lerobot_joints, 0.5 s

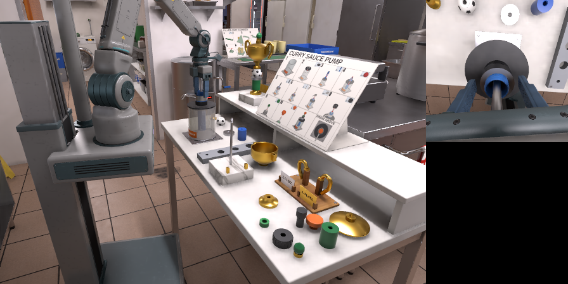R joints -61 20 -24 117 11 45 8, 385 282 207, 0 0 -100, 39 -92 0, 67. Torso joints 494. Base. Camera 211 -935 527, 17 90 -41, 98 -18 0
{"j1.pos": -61.3, "j2.pos": 20.1, "j3.pos": -24.0, "j4.pos": 116.7, "j5.pos": 11.3, "j6.pos": 45.4, "j7.pos": 7.8, "grip.pos": 61, "t1.pos": 494.4, "forward.pos": 0.0, "left.pos": 0.0, "turn_left.pos": 0.0}

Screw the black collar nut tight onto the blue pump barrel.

{"j1.pos": -59.2, "j2.pos": 9.4, "j3.pos": -24.8, "j4.pos": 112.6, "j5.pos": 5.0, "j6.pos": 59.1, "j7.pos": 1.6, "grip.pos": 56, "t1.pos": 494.4, "forward.pos": -0.1, "left.pos": 0.0, "turn_left.pos": 0.0}
